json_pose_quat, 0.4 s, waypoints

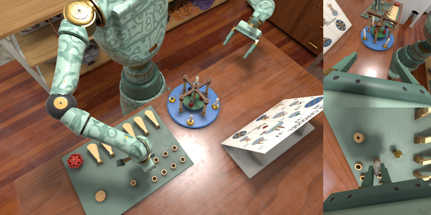R 471 -415 818, 0 0 -100, -96 26 0, 19. L 454 255 945, -6 -77 -63, -100 9 0, 110. Base. Camera 716 -517 1765, -35 33 -88, 75 66 -5
{"right": {"position": [0.471, -0.415, 0.818], "rotation": [0.001, 0.607, -0.795, 0.001], "gripper": 0.019}, "left": {"position": [0.454, 0.255, 0.945], "rotation": [0.315, 0.610, -0.666, 0.292], "gripper": 0.110}, "base": [0.000, 0.000, 0.000]}

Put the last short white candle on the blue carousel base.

{"right": {"position": [0.471, -0.415, 0.821], "rotation": [0.000, 0.607, -0.795, 0.002], "gripper": 0.000}}
